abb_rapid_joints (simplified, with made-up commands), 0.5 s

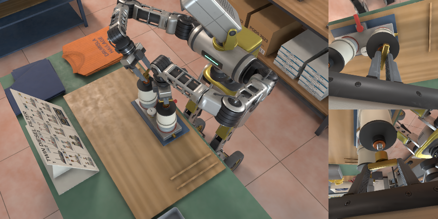R joints 104 65 -83 113 134 -87 -57, 335 -170 267, -21 53 -82, -93 -36 0, 57. L joints 111 11 -88 94 -65 97 -130, 361 -15 249, -6 3 -100, 57 82 -1, 11. Torso joints 342. Base. Camera 849 550 1262, -37 -43 -82, -74 67 -2
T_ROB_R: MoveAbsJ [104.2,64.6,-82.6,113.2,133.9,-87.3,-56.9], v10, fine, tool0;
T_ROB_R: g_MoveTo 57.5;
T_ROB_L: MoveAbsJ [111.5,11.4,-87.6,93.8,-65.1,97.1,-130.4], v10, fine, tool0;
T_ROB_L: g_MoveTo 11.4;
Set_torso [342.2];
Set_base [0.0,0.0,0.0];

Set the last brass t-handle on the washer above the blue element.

T_ROB_R: MoveAbsJ [104.0,64.5,-82.7,112.7,133.8,-87.4,-57.2], v10, fine, tool0;
T_ROB_R: g_MoveTo 49.5;
T_ROB_L: MoveAbsJ [111.2,11.4,-87.9,93.7,-65.4,96.8,-130.6], v10, fine, tool0;
T_ROB_L: g_MoveTo 0.4;
